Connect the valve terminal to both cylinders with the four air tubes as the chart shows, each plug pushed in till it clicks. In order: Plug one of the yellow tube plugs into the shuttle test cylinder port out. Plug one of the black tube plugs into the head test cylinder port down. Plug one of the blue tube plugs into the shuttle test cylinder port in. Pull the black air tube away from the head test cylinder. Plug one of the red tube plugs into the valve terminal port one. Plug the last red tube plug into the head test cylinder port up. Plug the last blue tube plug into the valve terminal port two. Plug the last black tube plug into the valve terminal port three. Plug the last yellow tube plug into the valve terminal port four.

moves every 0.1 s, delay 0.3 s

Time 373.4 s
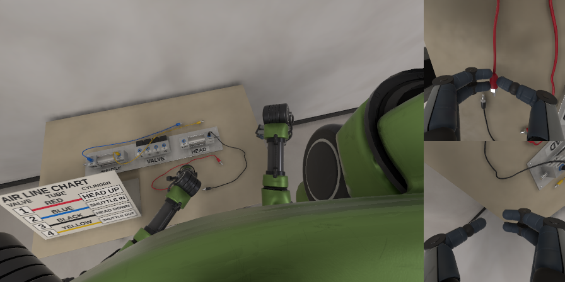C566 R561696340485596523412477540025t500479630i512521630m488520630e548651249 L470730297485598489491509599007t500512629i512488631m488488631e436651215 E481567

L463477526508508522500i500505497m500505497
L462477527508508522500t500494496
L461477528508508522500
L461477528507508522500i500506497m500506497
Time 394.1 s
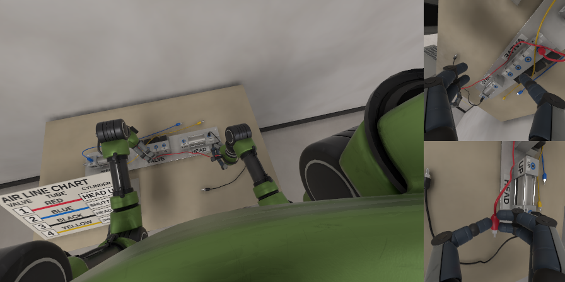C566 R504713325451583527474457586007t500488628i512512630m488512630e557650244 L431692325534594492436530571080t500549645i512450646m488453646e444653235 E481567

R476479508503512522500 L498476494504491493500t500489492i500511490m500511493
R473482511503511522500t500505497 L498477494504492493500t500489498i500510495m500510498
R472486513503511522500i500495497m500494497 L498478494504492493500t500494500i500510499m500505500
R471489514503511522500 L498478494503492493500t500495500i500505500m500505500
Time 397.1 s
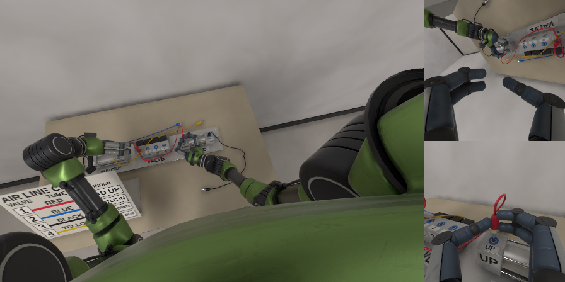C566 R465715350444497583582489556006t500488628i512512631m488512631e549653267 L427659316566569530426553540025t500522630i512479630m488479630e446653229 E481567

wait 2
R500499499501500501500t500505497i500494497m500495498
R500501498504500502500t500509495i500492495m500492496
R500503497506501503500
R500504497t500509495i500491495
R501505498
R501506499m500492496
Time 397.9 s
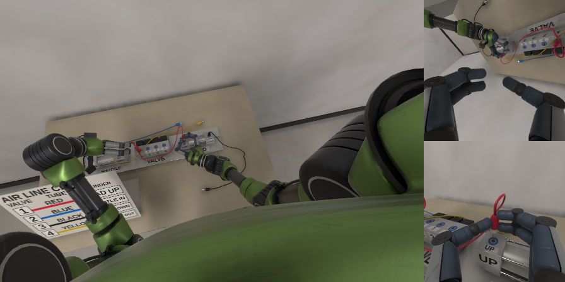C566 R465715350444495583583489555005t500489628i512512631m488511630e547653269 L427659316566569530426553540025t500522630i512479630m488479630e445653229 E481567

R501506499501500500500
R501507499
R501506500
R501506500
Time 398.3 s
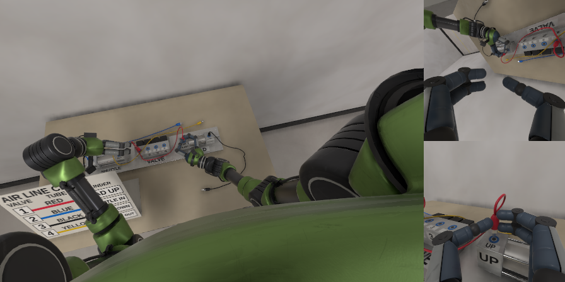C566 R465717350445491583583488554005t500490628i512512631m488512631e545653271 L427659316566569530426553540025t500522630i512479630m488479630e446653229 E481567

R501506499
R501507499t500509495i500490493m500491495
R500507499t500510494i500488492m500490494
R501507499t500511493i500487492m500488494
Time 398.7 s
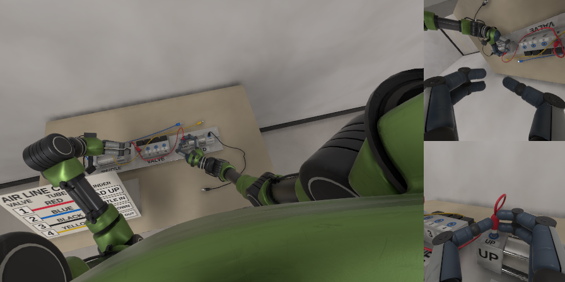C566 R465719350445491583583488554005t500490627i512512631m488512631e543652274 L427659316566569530426553540025t500522630i512479630m488479630e445653229 E481567

R501507499
Rt500512492m500488493
Rt500511493i500487492
hold
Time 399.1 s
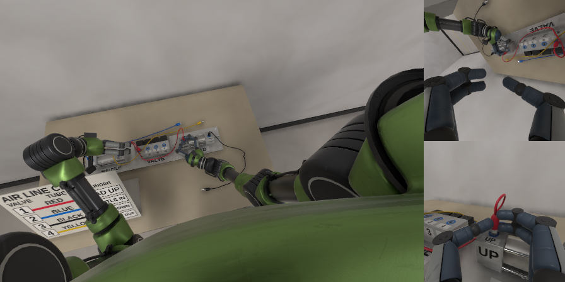C566 R465720351445490583583488554004t500491627i512512631m488512631e540652277 L427659316566569530426553540025t500522630i512479630m488479630e445653230 E481567

hold
hold
R502500498
R502498498
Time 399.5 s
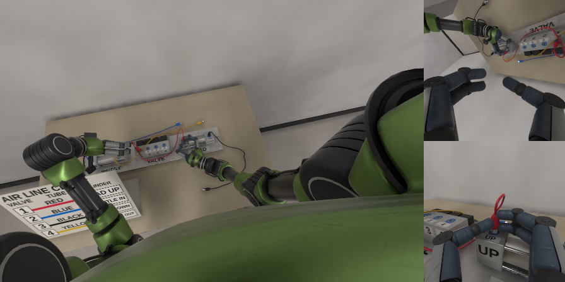C566 R465721351445490583583488554004t500491626i512512631m488512631e540652278 L427659316566569530426553540025t500522630i512479630m488479630e445653230 E481567

R501497498
R501497499
hold
hold
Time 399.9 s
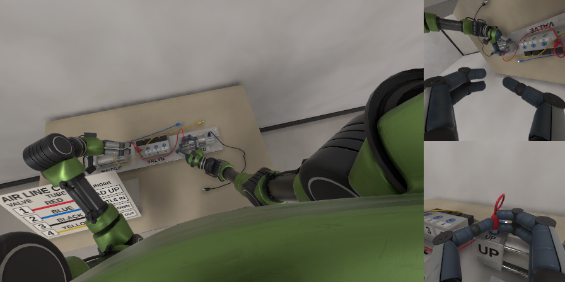C566 R465721350445491583583488554004t500491627i512512631m488512631e541652277 L427659316566569530426553540025t500522630i512479630m488479630e445653230 E481567

hold
hold
hold
hold
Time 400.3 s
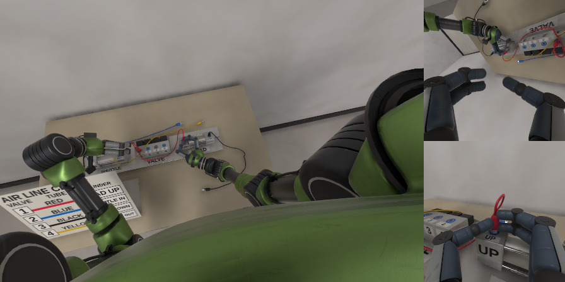C566 R465721350445491583583488554004t500491627i512511631m488512631e542652275 L427659316566569530426554540025t500522630i512479630m488479630e446653229 E481567

Rt500510494i500489493m500489494
R502498498t500504497i500495495m500495496
R504497495t500494501i500504498m500504499
R506497491t500489503i500508500m500508500
R512495481497500498500t500488504i500510501m500509501
R517489473494499496500t500492502i500506501m500506501
R520478469490499493500
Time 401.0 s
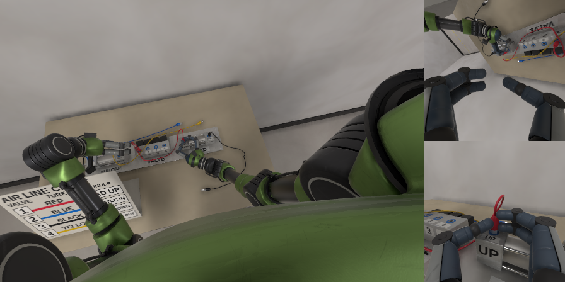C566 R466720349445490583583488554007t500488627i512512629m488513630e543652274 L427659315566569530426553540025t500522630i512479630m488479630e446653229 E481567

R521466470487500492500t500499500
R519458478488500491500
R517456489491500492500t500501500
R516456505494499492500
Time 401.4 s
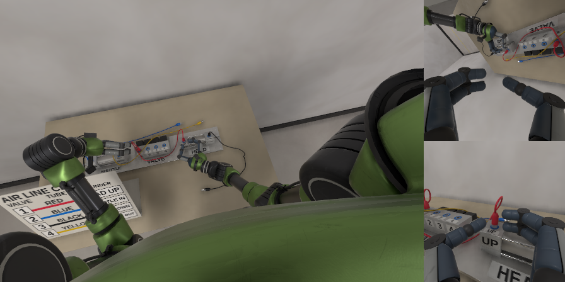C566 R470717342444499583582488556024t500478630i512520631m488520631e557652257 L427659316566569530426554540025t500522630i512479630m488479630e446653229 E481567

R517456519495499491500
R519460532495499489500
R522468543495499487500
R525478551495498485500t500499500
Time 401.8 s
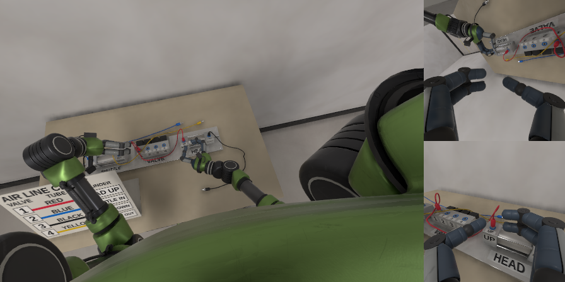C566 R475704339444513582580486558024t500479629i512520631m488520631e565649244 L427659316566569530426553541025t500522630i512479630m488479630e445653230 E481567

R528486556494498483500
R535492554493498482500
R543495550493498483500i500501500
R551496541493498484500
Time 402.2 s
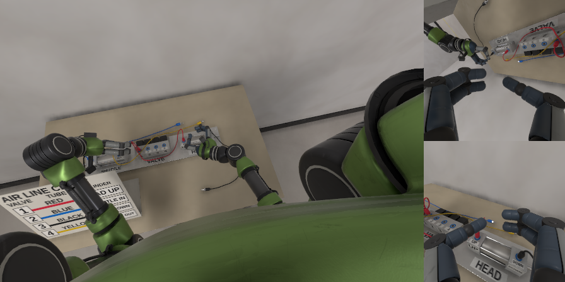C566 R482694352444525579577479561024t500479629i512520631m488520631e558650245 L427659316566569530426553540025t500522630i512479630m488479630e445653230 E481567

R557494532494498485500
R560493524494498486500
R562493519494499486500
R559494516494499487500
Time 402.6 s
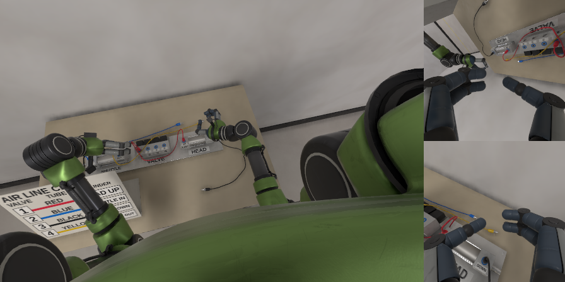C566 R493693366447538576571471564025t500478630i512520631m488520631e553652252 L427659316566569530426553540025t500522630i512479630m488479630e446653229 E481567

R555494514495499488500
R546495511496499490500 L500500499
R537495508497499492500
R525496505498499494500
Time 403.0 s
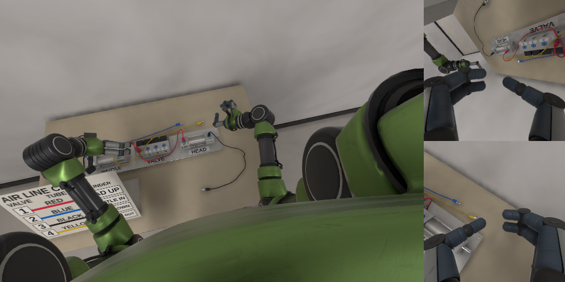C566 R514691374453552572564464568025t500478630i512521631m488520631e549653261 L427659316566569530426553540025t500522630i512479630m488479630e445653229 E481567

hold
hold
hold
hold
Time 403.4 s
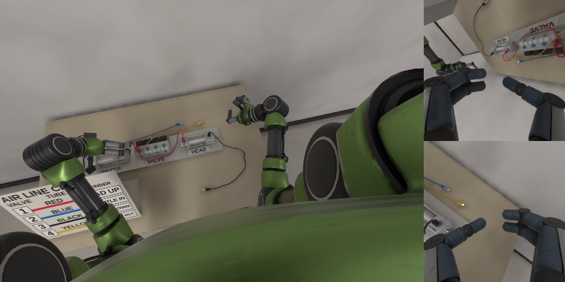C566 R526690377457558569560461570025t500478630i512521631m488520631e549653265 L427659316566569530426553540025t500522630i512479630m488479630e445653229 E481567

hold
B501501505
B504504517
B508508534
B512512551
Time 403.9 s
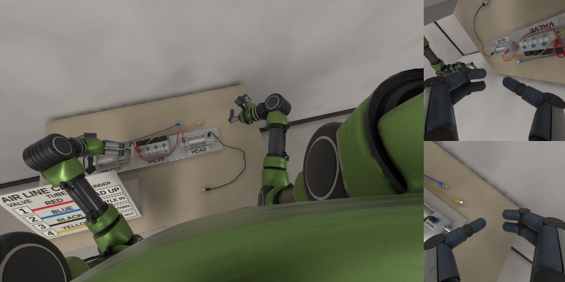C566 R526690377458559569560461570025t500478630i512521631m488520631e549653265 L427659316566569530426553540025t500522630i512479630m488479630e445653229 E481567

B515515563
B516516570
B516517572
B515516569
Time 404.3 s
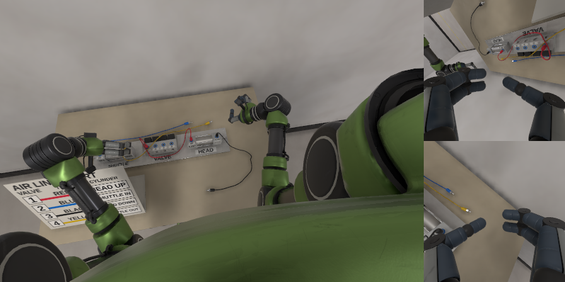C566 R525690377457559569560461570025t500478630i512521631m488520631e546653267 L426659316566569530426553540025t500522630i512479630m488479630e443653229 E481567

B514514561
B511511548
B507507532
B503503515
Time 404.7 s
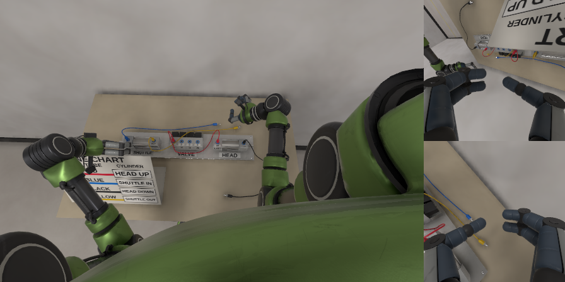C566 R526690376458559569559461570025t500478630i512521631m488520631e550653264 L427660315566569530426554540025t500522630i512479630m488479630e446653228 E481567

hold
hold
hold
hold
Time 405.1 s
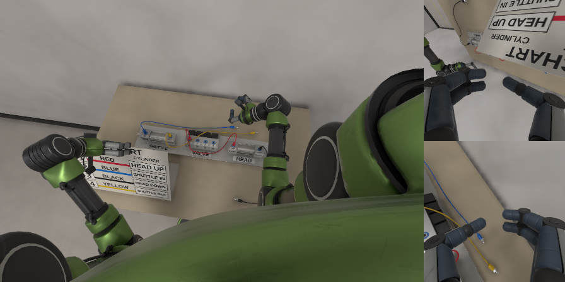C566 R527690377458559569559461570025t500478630i512521631m488520631e551653265 L427659315566569530426554541025t500522630i512479630m488479630e447653229 E481567

hold
hold
hold
hold
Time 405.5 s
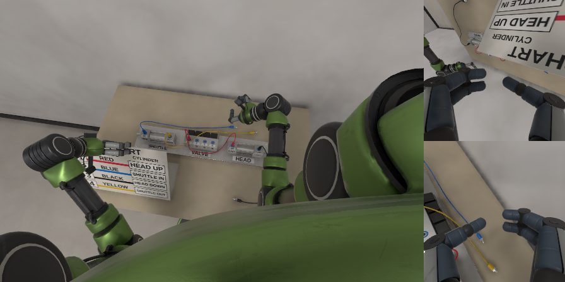C566 R526690377458559569560461570025t500478630i512521631m488520631e549653265 L427659316566569530426553540025t500522630i512479630m488479630e445653229 E481567

hold
R501506499498498497500
R501513500496496494500
R500522501492494489500
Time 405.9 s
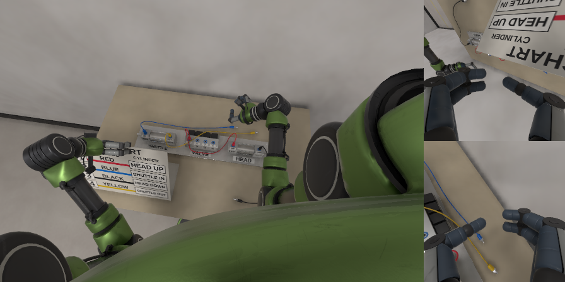C566 R526690377458559569560461570025t500478630i512521631m488520631e550653265 L427659316566569530426553540025t500522630i512479630m488479630e446653229 E481567

R500528502490493486500
R500531502489491484500
R501533501488491483500
R501533501488491483500
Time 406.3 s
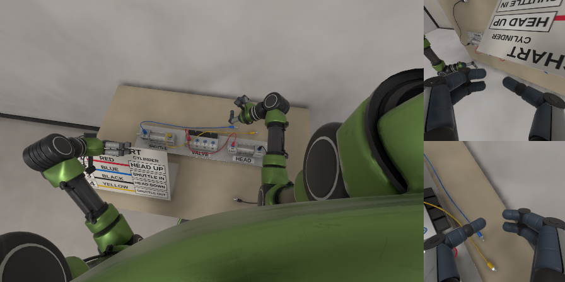C566 R526693377459563565555460573025t500478630i512521631m488520631e550653268 L427659316566569530426553540025t500522630i512479630m488479630e445653229 E481567

R502533501488491483500
R501533500488491483500
R501533500487491483500
R501532500488491483500
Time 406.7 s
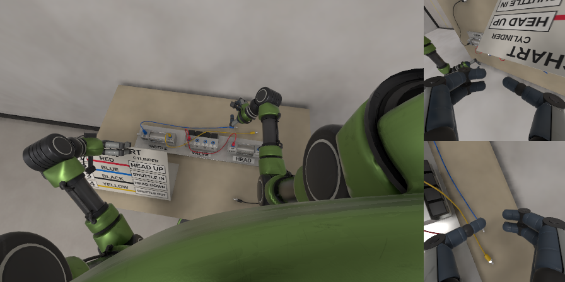C566 R527704377465577553541462583025t500478630i512521631m488520631e550652276 L427659316566569530426553540025t500522630i512479630m488479630e445653229 E481567

R501531499488491483500
R501531499488490483500
R501530498488491483500
R500528498489491484500
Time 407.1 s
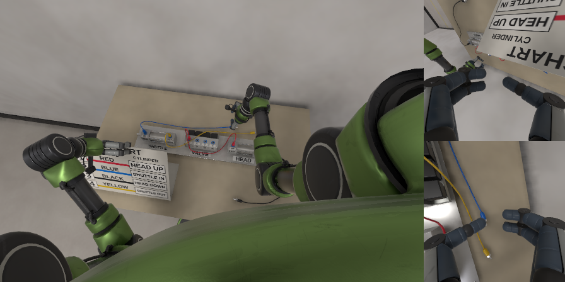C566 R527715378476589539526467591025t500478630i512521631m488520631e549651286 L427659315566569530426553540025t500522630i512479630m488479630e445653229 E481567

R501525497490492485500
R500520498492493488500
R500515498494495491500
R500509498496497494500
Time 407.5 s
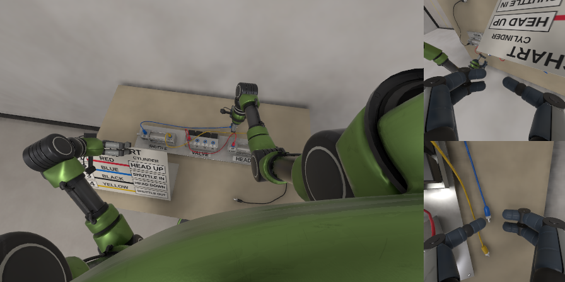C566 R528725377490596526511476596025t500478630i512521631m488520631e546648296 L427659315566569530426553540025t500522630i512479630m488479630e446653229 E481567

hold
hold
hold
hold
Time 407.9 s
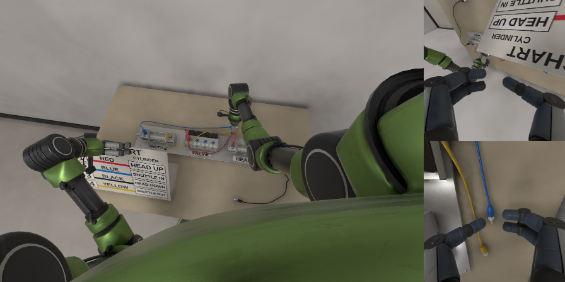C566 R528731376500599517502483598025t500478630i512521631m488520631e543644304 L427659315566569530426553540025t500522630i512479630m488479630e446653229 E481567

R500509499501501501500
R500518499501502501500
R500524499
R500522500500502500500
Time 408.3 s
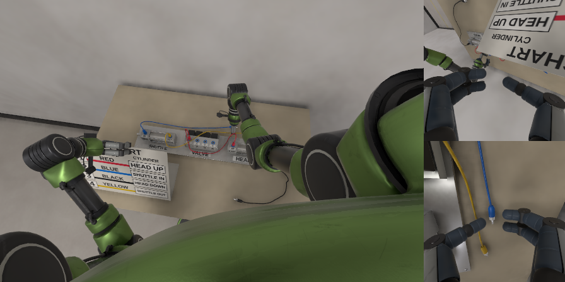C566 R528732376501599517502483599025t500478630i512521631m488520631e543644304 L427659315566569530426553540025t500522630i512479630m488479630e446653229 E481567

R500517499
R500511499t500504500i500496500m500496500
R500507498t500502499i500498499m500498499
R500504499t500503500i500497500m500497500
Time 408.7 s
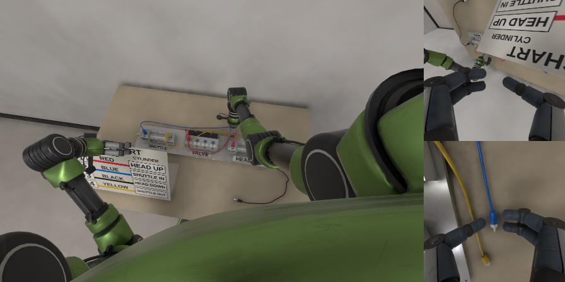C566 R528739376500599517504483598025t500478630i512521631m488520631e542642308 L427659315566569530426553540025t500522630i512479630m488479630e446653229 E481567

R500503499t500505500i500495500m500495500
hold
Rt500504501i500495500m500495500
Rt500504501i500495500m500495500
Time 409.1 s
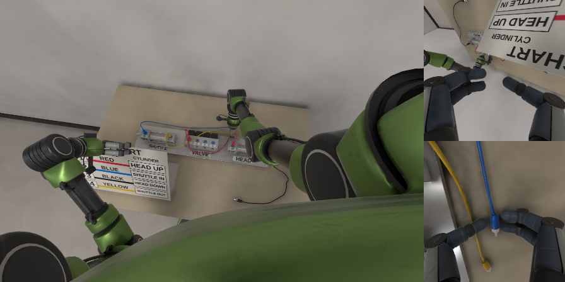C566 R528741376500599517504483598019t500482629i512518630m488517630e542642309 L427659315566569530426553540025t500522630i512479630m488479630e446653229 E481567

R501501499t500499501i500495500m500499500
Ri500495500
Rt500501499i500499499m500498498
Rt500505498i500498498m500495498
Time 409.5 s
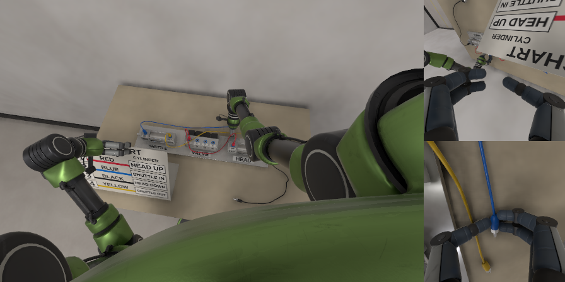C566 R528741377500599517504483598008t500487629i512512631m488513631e542641310 L427659315566569530426553540025t500522630i512479630m488479630e446653229 E481567

R501500498t500508496i500497497m500494497
R501496498
R501489499t500506497i500496497
R500482499t500503498i500497498m500496498
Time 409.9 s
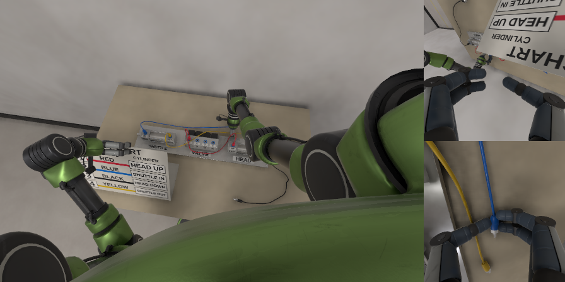C566 R528741376500599517504483598007t500487628i512511630m488512630e542641310 L427659315566569530426553540025t500522630i512479630m488479630e446653229 E481567

R497473501502502502500t500503499
R493464502505506506500
R486454506508509509500
R480444508510512512500t500505498i500496498m500495498
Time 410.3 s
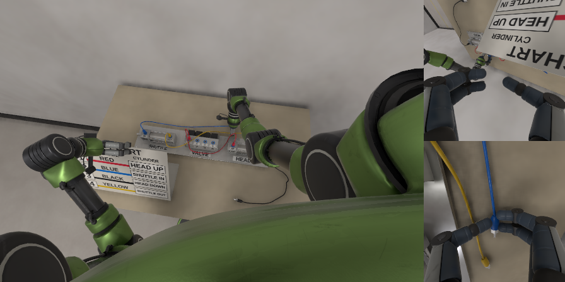C566 R528738376500599517504483598007t500488628i512511630m488512630e542642308 L427659315566569530426553540025t500522630i512479630m488479630e446653229 E481567

R475438510512513513500t500505497
R471435510512514514500t500506497i500495498m500494498
R469438507513514515500
R468445503514514515500
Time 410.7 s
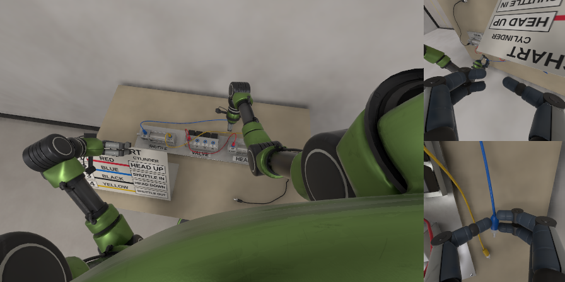C566 R523724379494597525515476596007t500488628i512511630m488512630e544646299 L427659315566569530426553540025t500522630i512479630m488479630e446653229 E481567

R469456497515514515500t500506497i500494497
R470467492516514515500
R472477487517514515500
R473484483517513515500
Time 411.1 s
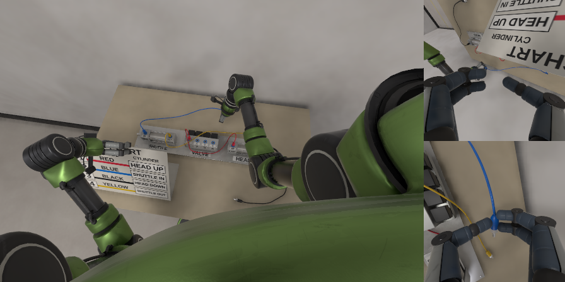C566 R513704381484589542536465587006t500488628i512511631m488511631e545650288 L427659315566569530426553540025t500522630i512479630m488479630e446653229 E481567

R475489480517513514500
R476491478517513514500
R477493477517514514500
R478494476517514515500
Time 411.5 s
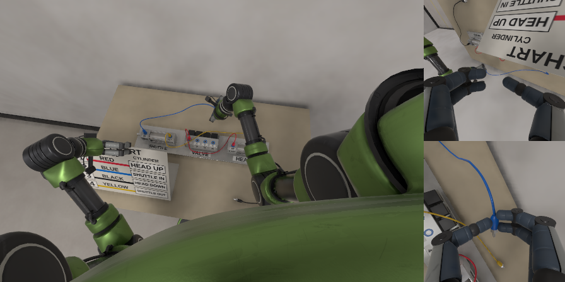C566 R505698378479579558552459575006t500488628i512511631m488511631e547652277 L427659315566569530426553540025t500522630i512479630m488479630e446653229 E481567

R478495475517513515500
R479496475517513515500
R480496475518513515500
R482498475517513516500
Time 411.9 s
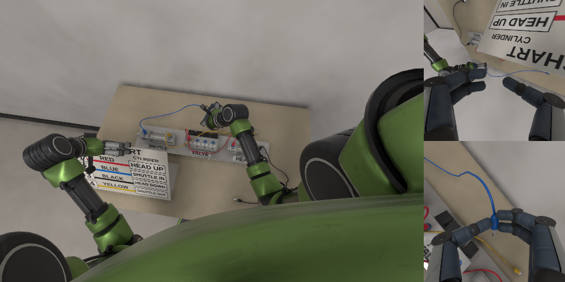C566 R497695372478564574569456558006t500489628i512511631m488511631e551653262 L427659316566569530426553540025t500522630i512479630m488479630e446653229 E481567

R483500474517512516500
R485503474517511516500
R486507475518511516500
R488514476518510517500
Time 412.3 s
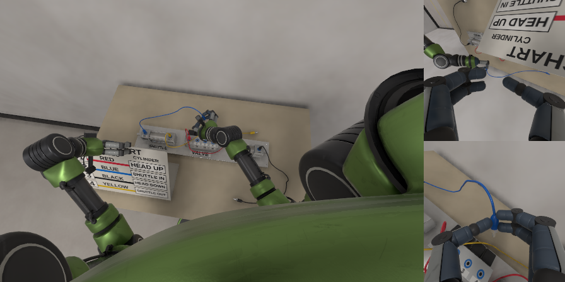C566 R491694365481546587583459539006t500489628i512511631m488511631e558651250 L427659316566569530426553540025t500522630i512479630m488479630e445653229 E481567

R489524477518510517500
R491534478518509516500
R492541481518509515500t500503499i500495497m500496498
R493542483517507514500
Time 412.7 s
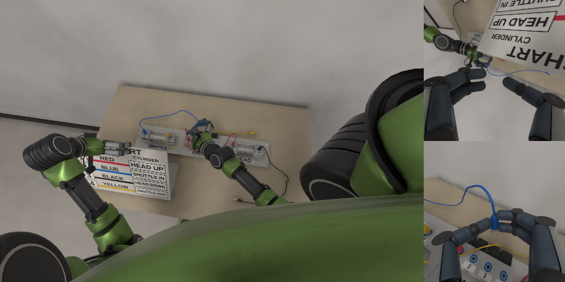C566 R486698357487523596593471520005t500489628i512511631m488511631e566650249 L427659316566569530426553540025t500522630i512479630m488479630e445653229 E481567

R494537487515506513500
R497529491512505510500
R499519494508503507500
R500510497504502504500
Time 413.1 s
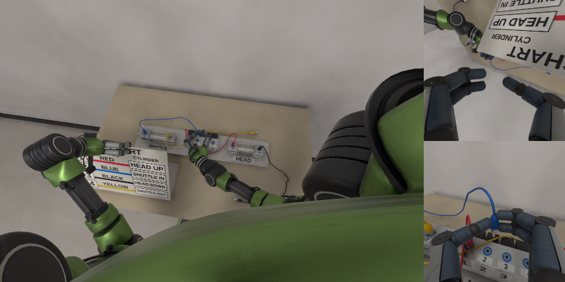C566 R484709353493506600598481508006t500488629i512511631m488511631e562651256 L427659316566569530426553540025t500522630i512479630m488479630e445653229 E481567

hold
hold
hold
hold
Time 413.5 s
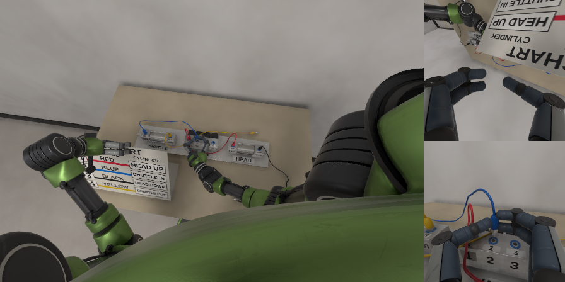C566 R483715351496497600599489503006t500488629i512511631m488511631e553653263 L427659316566569530426553540025t500522630i512479630m488479630e446653229 E481567

Rt500505497i500494496
R500501499501500500500t500508495i500492495m500493496
R500502499502500500500t500509495i500491494m500492496
R500504499
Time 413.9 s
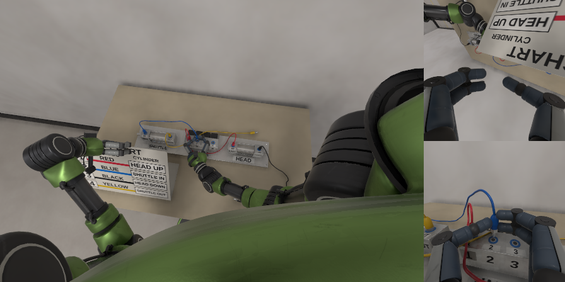C566 R483715351497497600599489503006t500488629i512511631m488511631e553653264 L427659316566569530426553540025t500522630i512479630m488479630e445653229 E481567

R500505499502500500500
R501506499
R501506499
R501506499
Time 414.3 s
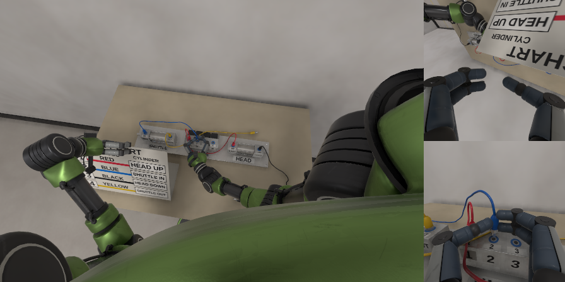C566 R483716351497495600599489503005t500490628i512511631m488511631e551653265 L427659316566569530426553540025t500522630i512479630m488479630e446653229 E481567

R500506499
R501507499
R501507499
R501507499t500509496i500489493m500490495
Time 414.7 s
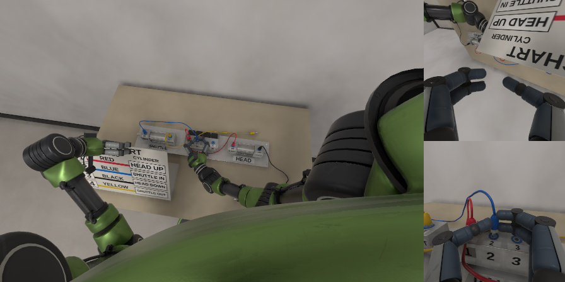C566 R483718351497495600599489503005t500490628i512511631m488511631e549653266 L427659316566569530426553540025t500522630i512479630m488479630e446653229 E481567

R500507499t500510494i500488492m500489494
R501507499t500511494i500487491m500488493
R501508499
Ri500486490
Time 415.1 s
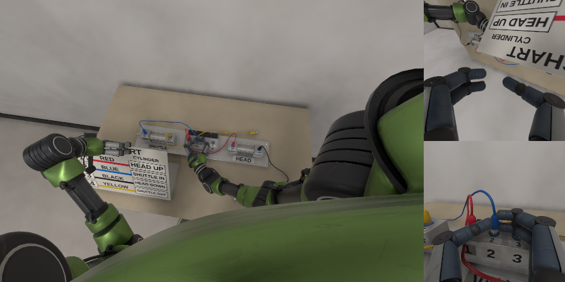C566 R483720351497494600599489503004t500490628i512511631m488511631e547653268 L427659316566569530426553540025t500522630i512479630m488479630e445653230 E481567

hold
hold
Rt500512492i500488492m500487492
hold
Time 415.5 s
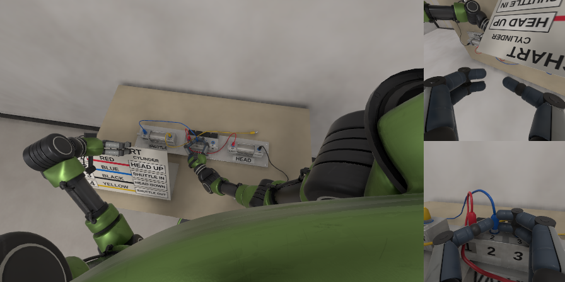C566 R483721351497494600599489503004t500491627i512511631m488511631e545653269 L427659316566569530426553540025t500522630i512479630m488479630e445653230 E481567

hold
Rt500510493i500489493m500489493
R502503497t500502498i500497496m500496496
R502502494t500492502i500505499m500505499
R502501489t500488503i500508500m500508500
R502495479497500500500t500488503i500508500m500509501
R502487469493500500500t500493501i500505500
